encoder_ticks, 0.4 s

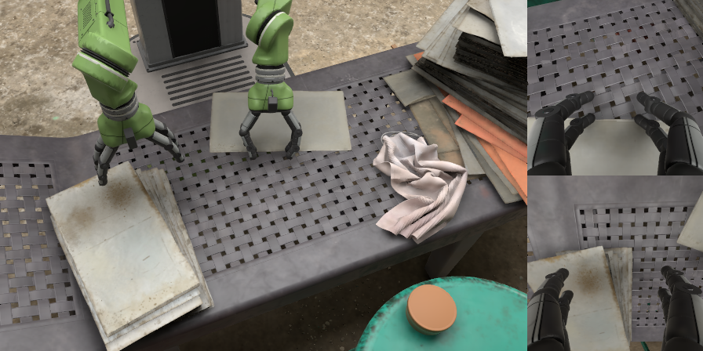R joints 6 -24 41 82 42 -123 -54, 401 -232 106, 0 0 -100, 0 100 0, 126, tips 18 -74 147, 18 74 147, -18 74 147, -18 -74 147. L joints -30 -13 -7 102 8 -59 120, 410 35 25, 50 -18 -85, -34 -94 0, 60, tips 18 38 147, 18 -38 147, -18 -38 147, -18 38 146. Torso joints 424. Camera 1022 -214 897, -53 20 -83, 36 93 0
2117,1774,2518,2977,2530,653,1437,126,18,-74,147,18,74,147,-18,74,147,-18,-74,147,1703,1899,1968,3210,2142,1375,3410,60,18,38,147,18,-38,147,-18,-38,147,-18,38,146,424

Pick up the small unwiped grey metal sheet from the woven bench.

2117,1774,2518,2977,2530,653,1437,126,18,-74,147,18,74,147,-18,74,147,-18,-74,147,1697,1771,1960,3299,2198,1440,3247,60,18,38,147,18,-38,147,-18,-38,147,-18,38,147,424
